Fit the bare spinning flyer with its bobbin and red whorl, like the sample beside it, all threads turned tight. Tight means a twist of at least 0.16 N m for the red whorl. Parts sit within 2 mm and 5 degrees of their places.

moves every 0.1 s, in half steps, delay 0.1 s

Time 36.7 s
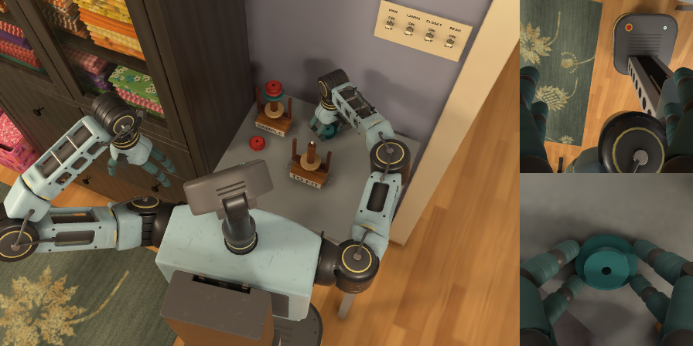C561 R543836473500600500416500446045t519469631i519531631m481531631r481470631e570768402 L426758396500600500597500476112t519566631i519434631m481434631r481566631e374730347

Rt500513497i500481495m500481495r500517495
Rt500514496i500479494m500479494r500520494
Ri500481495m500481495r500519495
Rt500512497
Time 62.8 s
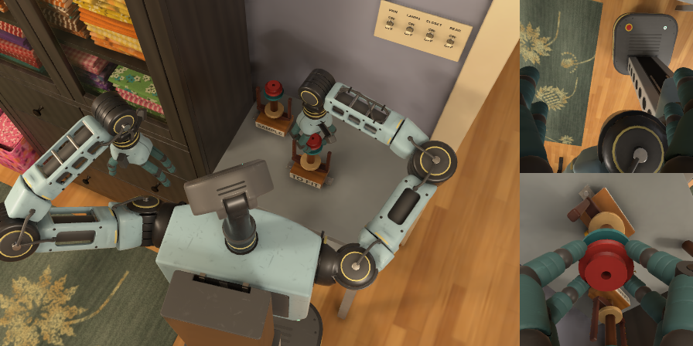C561 R527792436500600500411500454031t519476630i519524630m481524630r481476630e587746389 L426758396500600500597500476112t519566631i519434631m481434631r481566631e374730347

R500498497501650502500
R500498497501650502500e497478492
R500498497500650500500
R500498497500648500500
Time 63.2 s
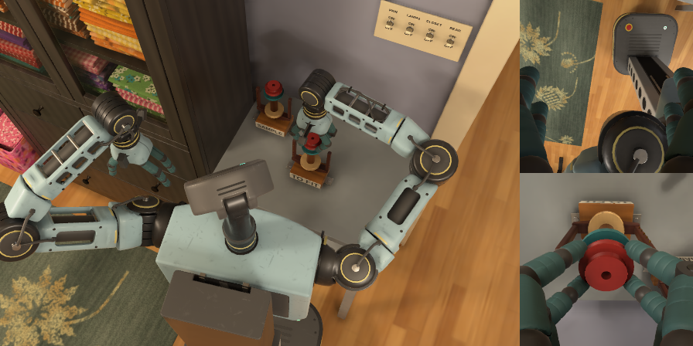C561 R527793436500600500414500551031t519476630i519524630m481524630r481476630e586743387 L426758396500600500597500476112t519566631i519434631m481434631r481566631e374730347

R500498497500648500500e494476492
R500498497500648500500
R500498497501650502500
R500498497501650502500e494474489
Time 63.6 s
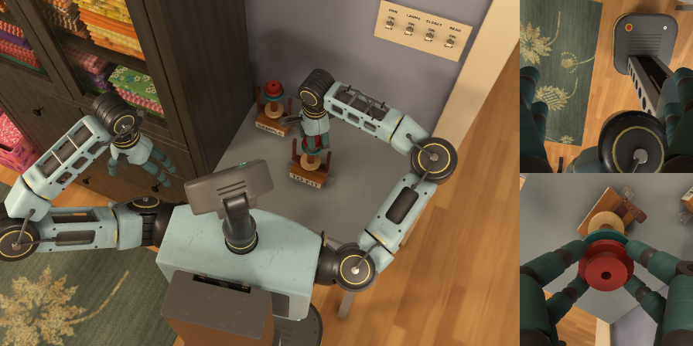C561 R527793436501600500486500599031t519476630i519524630m481524630r481476630e585739386 L426758396500600500597500476112t519566631i519434631m481434631r481566631e374730347

R500498497501650502500
R500498497500648500500
R500500497500648500500t500505499i500493498m500492498r500507498e490472490
R500498497500648500500t500502500i500498500m500497500r500502500
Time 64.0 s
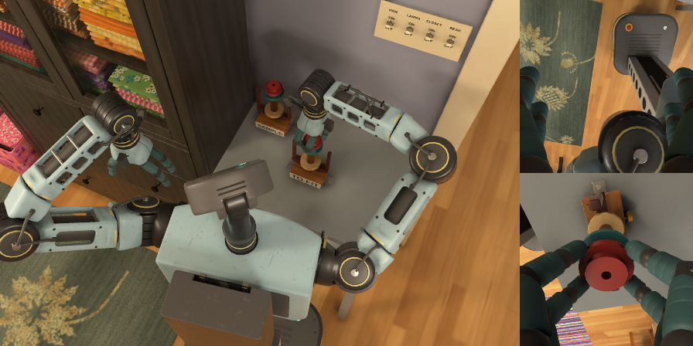C561 R527793436500600500561500580031t519476630i519524630m481524630r481476630e584735385 L426758396500600500597500476112t519566631i519434631m481434631r481566631e374730347

R500498497501632502500t500499500i500501500m500501500r500499500
R500498497501550502500t500497500i500503500m500503500r500497500e496490495
R502500499500454500500t500496500i500504500m500504500r500496500
R502500499500384500500
